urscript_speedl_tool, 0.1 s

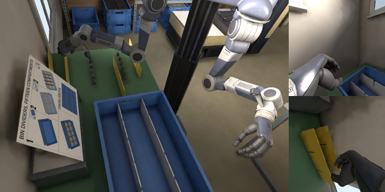R -397 720 924, -23 79 57, -87 10 -49, 25, tips 15 27 124, 21 67 126, 4 67 125, -12 67 122, -28 69 110. L 404 562 273, -64 69 -33, -1 42 91, 25, tips 15 -27 124, 21 -67 125, 4 -67 125, -12 -67 122, -28 -70 109. Base. Camera 905, 8 76 65, 99 -11 0

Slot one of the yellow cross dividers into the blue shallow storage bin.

speedl(in_tool([-0.126, 0.053, 0.124, 0.04, -0.30, 0.01]), a=5) # right
rq_move(189) # right
set_thumb([0.000, 0.000, 0.000]) # right
set_index([0.000, 0.000, 0.000]) # right
set_middle([0.000, 0.000, 0.000]) # right
set_ring([0.000, 0.000, 0.000]) # right
set_little([0.000, 0.000, 0.000]) # right
speedl(in_tool([0.004, 0.001, 0.001, 0.00, 0.00, 0.00]), a=5) # left
rq_move(190) # left
set_thumb([0.000, 0.000, 0.000]) # left
set_index([0.000, 0.000, 0.000]) # left
set_middle([0.000, 0.000, 0.000]) # left
set_ring([0.000, 0.000, 0.000]) # left
set_little([0.000, 0.000, 0.000]) # left
set_base([0.000, 0.000, 0.00])
